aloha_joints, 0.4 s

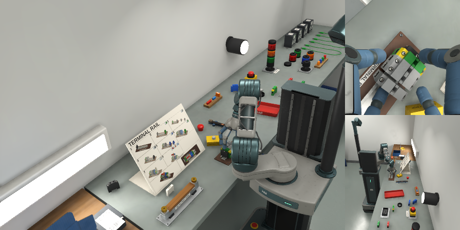R joints 45 110 36 102 -32 66 -37, -32 -323 865, 49 0 -87, -1 -100 0, 76, tips 0 -47 157, 48 0 157, 0 48 157, -48 0 157. Torso joints 570. Base. Camera 1145 390 2015, -60 -57 -56, -63 77 -9
[0.784, 1.912, 0.628, 1.781, -0.553, 1.147, -0.650, 0.48, 0.000, -0.047, 0.157, 0.048, 0.000, 0.157, 0.000, 0.048, 0.157, -0.048, 0.000, 0.157, 0.570, 0.000, 0.000, 0.000]

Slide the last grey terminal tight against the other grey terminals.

[0.776, 1.912, 0.619, 1.798, -0.561, 1.143, -0.638, 0.48, 0.000, -0.048, 0.157, 0.048, 0.000, 0.157, 0.000, 0.049, 0.157, -0.047, 0.000, 0.157, 0.570, 0.000, 0.000, 0.000]
